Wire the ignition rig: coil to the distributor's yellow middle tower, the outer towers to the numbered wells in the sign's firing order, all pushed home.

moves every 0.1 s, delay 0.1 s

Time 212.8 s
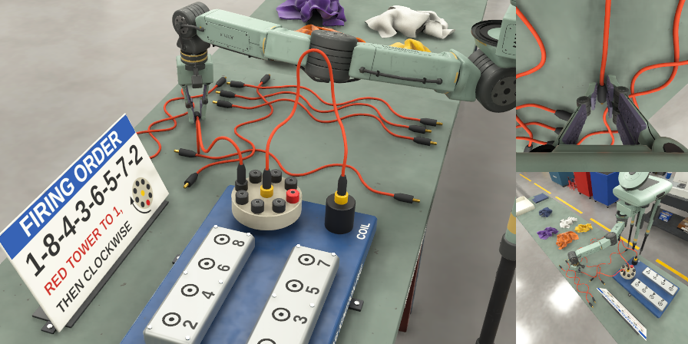C535 R464719634500600503401500486015e539655581

R500471500
R501466500500501500500
R502471497500502500500
R505474489499507501500
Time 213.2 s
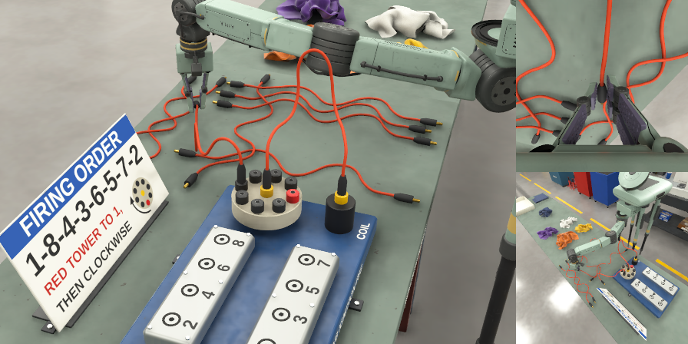C535 R464708634499600503401500486015e540649582

R509472479499514501500
R515469467499522502500
R519466457499528502500
R522466452500532503500
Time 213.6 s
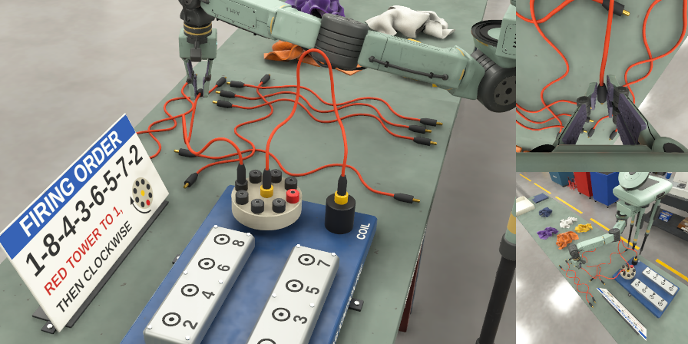C535 R468698626497600502400497505015e543643573

R524465448500535503500e524490444
R525466447500535503500e524497447
R524466446500535503500
R524467447500535503500
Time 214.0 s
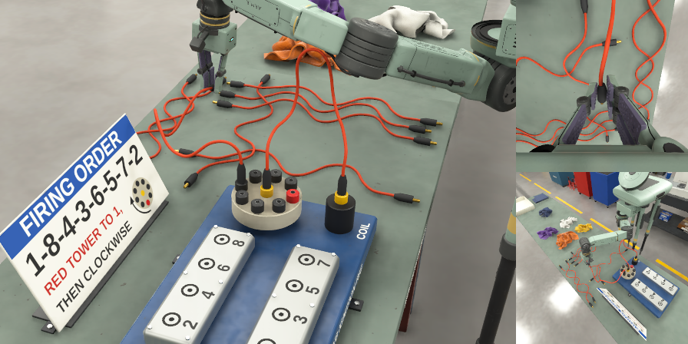C535 R479682603493600504417492556015e556637545

R523466448499534504500
R523466448499533505500
R523464447499532506500
R522463447498530508500
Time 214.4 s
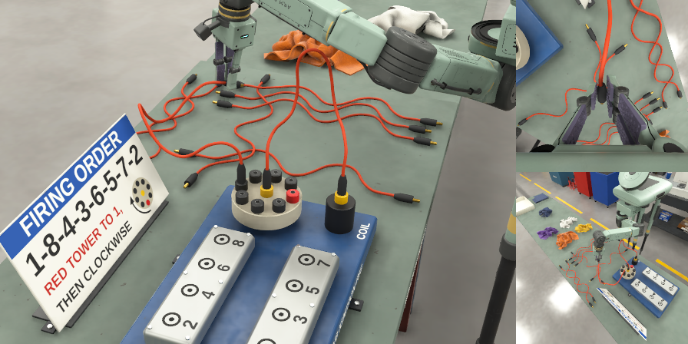C535 R489667581488599508454488588015e571634529

R520463449498528510500
R519461450499527513500
R518460451500524514500
R517459451500522517500e539505476
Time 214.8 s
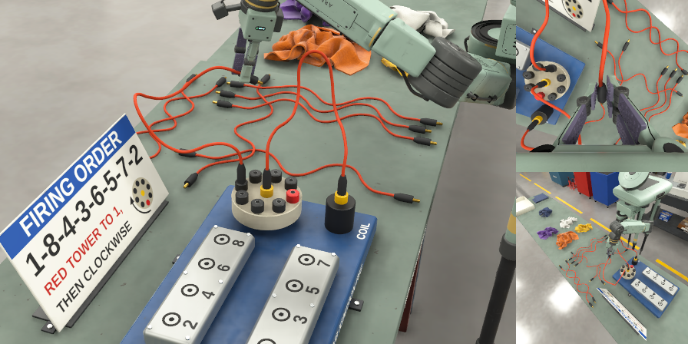C535 R496653562478597512489485598015e582635520

R515460451501520520500e538509477
R511465448503517521500
R505472443504515521500
R497485439505513521500
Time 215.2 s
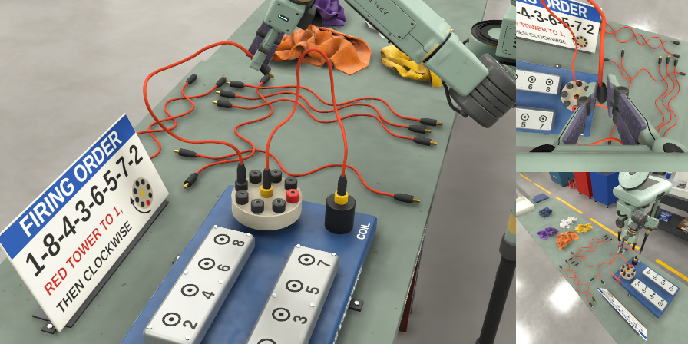C535 R503637541457588523522486596015e598639510

R490497438506510519500
R484510439506506516500
R479520441505503513500
R476528444504501511500
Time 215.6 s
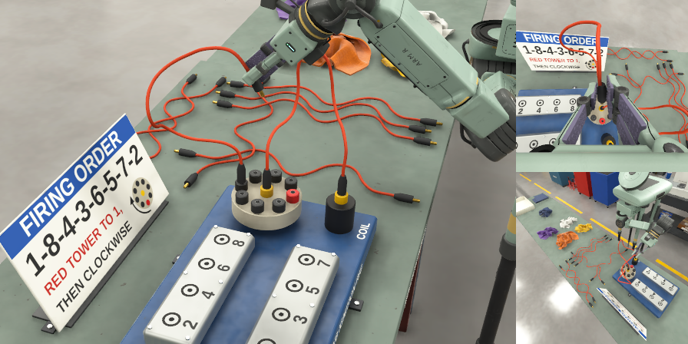C535 R500634516440571538541486590015e602652504

R474532446503500509500
R475535450502498509500
R477539451502497509500
R484544454502497509500
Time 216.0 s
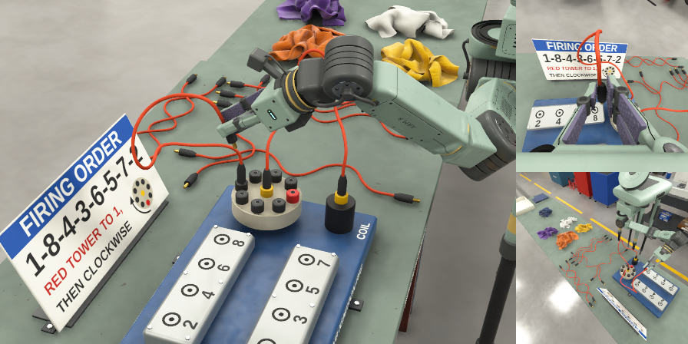C535 R489648490430558542543488589015e596663504

R491548458501496510500
R505550469499495510500
R519550481498495509500
R528548493498495508500
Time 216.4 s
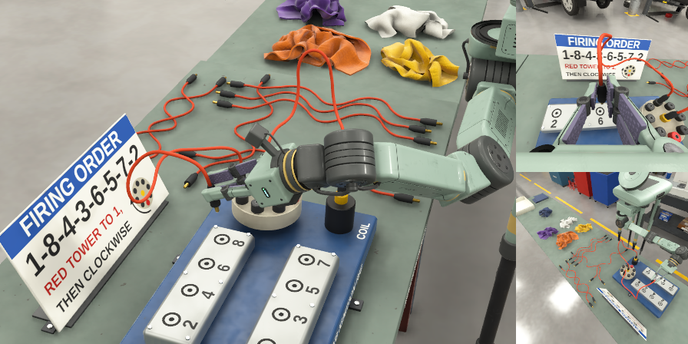C535 R487666476422549539540492591015e598675503

R527542504498496507500
R515535509498497506500
R500529511499498505500
R481521513500499504500
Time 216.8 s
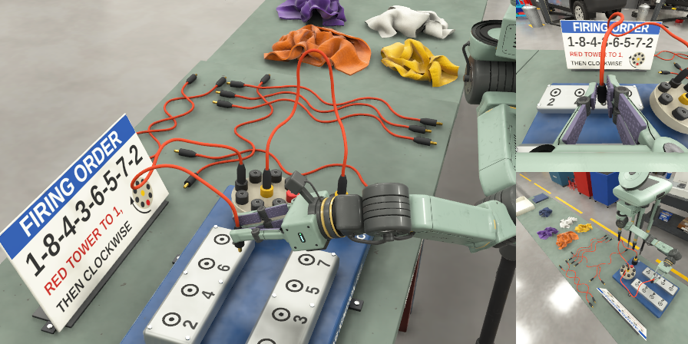C535 R497684475414541531534499594015e615699503

R469516514500500503500
R467511513
R475507509500500501500
R486502504
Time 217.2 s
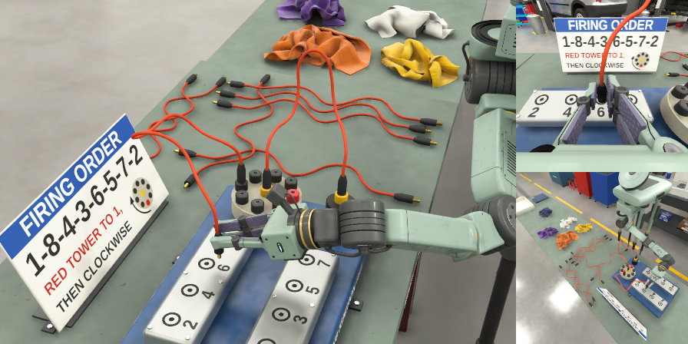C535 R487691480413537531534501594015e610704506

R495501501
hold
hold
hold
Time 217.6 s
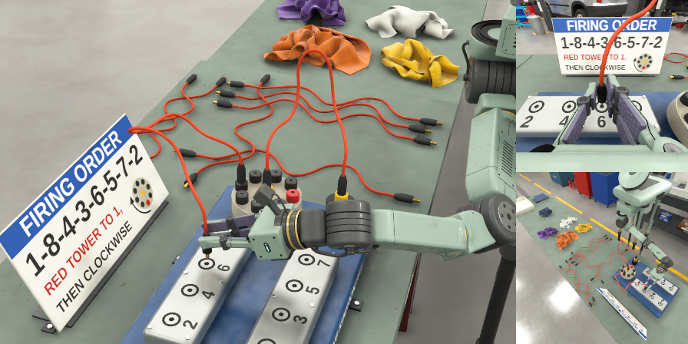C535 R483692481412536531534501594015e608704507

hold
hold
hold
hold
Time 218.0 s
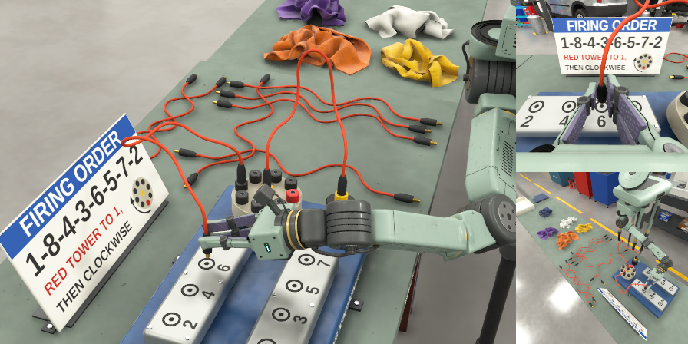C535 R483692481412536531534501594015e608704507

hold
hold
hold
hold
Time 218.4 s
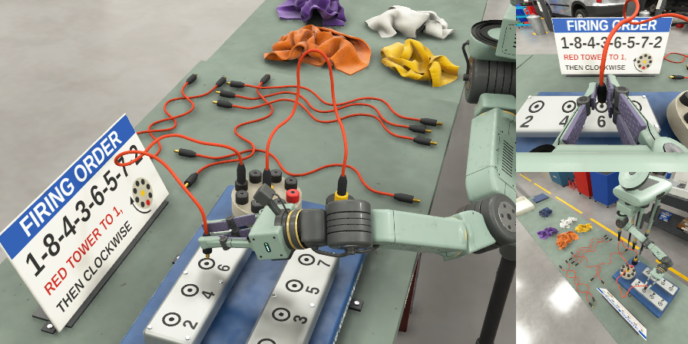C535 R483692481412536531534501594015e608704507

hold
hold
hold
hold
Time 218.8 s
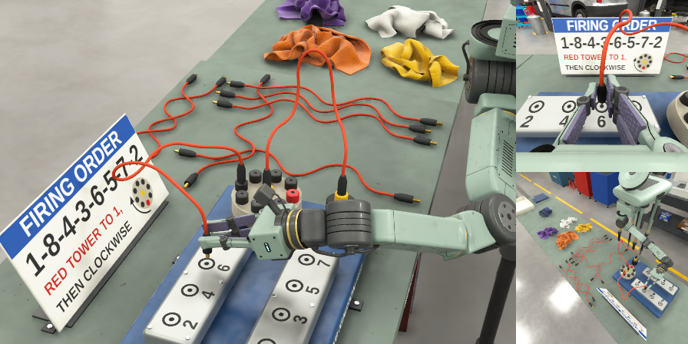C535 R483692481412536531534501594015e608704507

hold
hold
R499504500
R499508500499500501500
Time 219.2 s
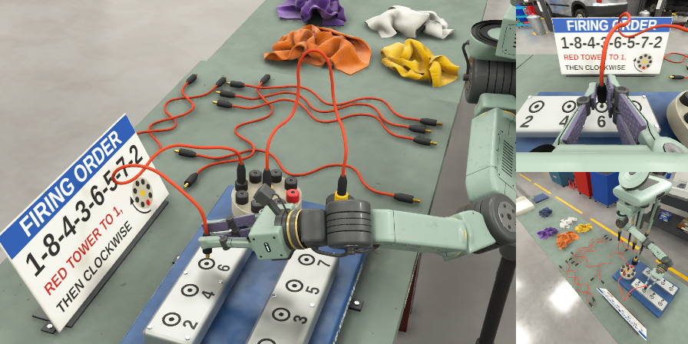C535 R483692481412536531534501594015e608704507

R499509500
R500508500
R500507500
R500507500
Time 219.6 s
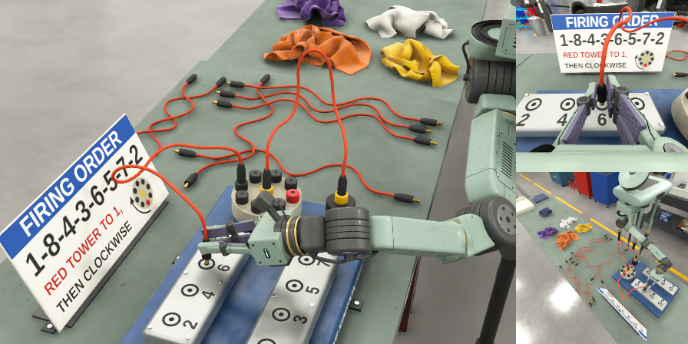C535 R483695481412536531534502594015e608706507

hold
hold
hold
R500504500
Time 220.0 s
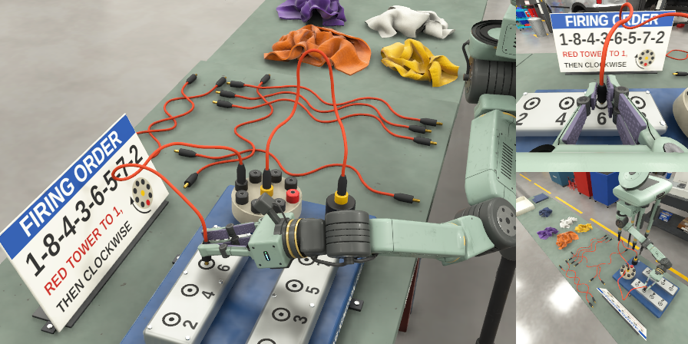C535 R483696482412535531534502594015e608707508

R500506500
hold
R500506500
hold
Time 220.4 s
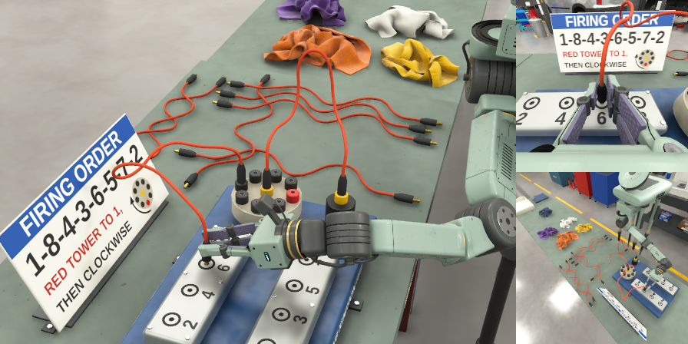C535 R483696482411535531534503594015e608707508

hold
R499513499500500496500
R498521499499500494500
R497525498499499494500
R497529498499499494500
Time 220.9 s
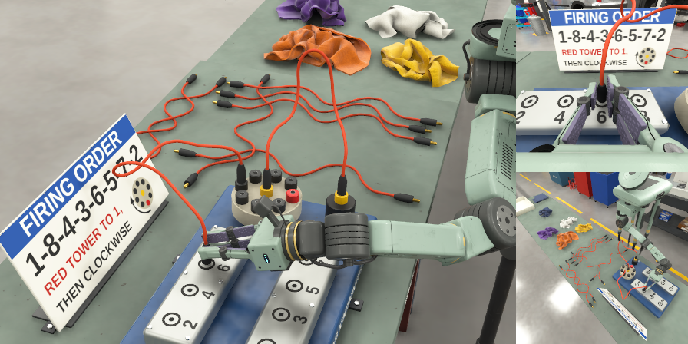C535 R483698482412536531534502594015e608707508

R497530498
R497527499499500494500
hold
R497526499
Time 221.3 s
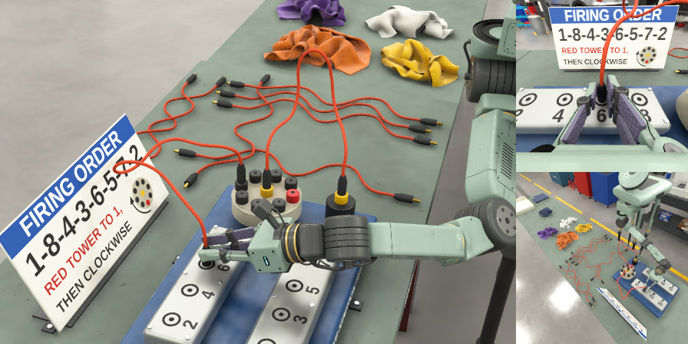C535 R483699482412536531533501594015e608708508

R498518499499500496500
R500509499499500498500
R501503499499500499500
R502499499499500500500
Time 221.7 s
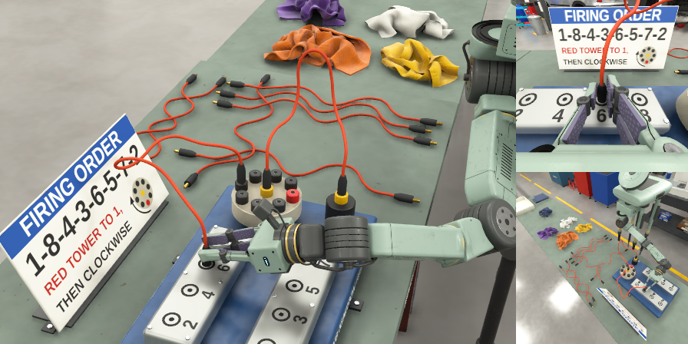C535 R483699482412536531533501594015e608708508

R502498499
hold
hold
hold
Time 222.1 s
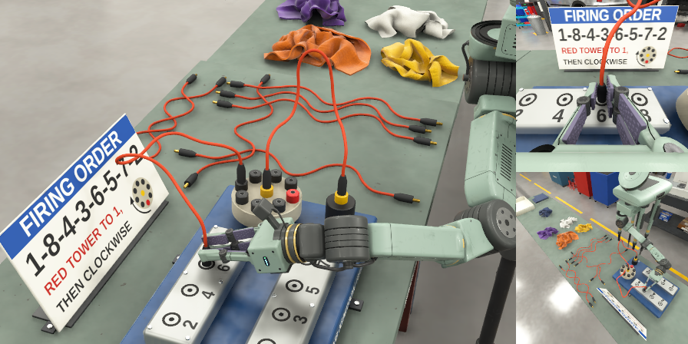C535 R483699482412536531534502594015e608708508

hold
hold
hold
hold
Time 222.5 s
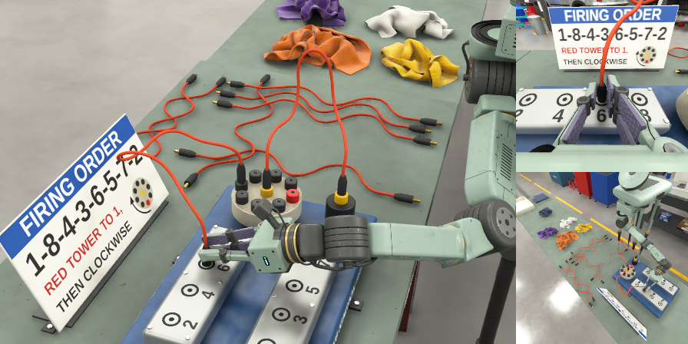C535 R483699482412536531534502594015e608708508

hold
hold
hold
hold
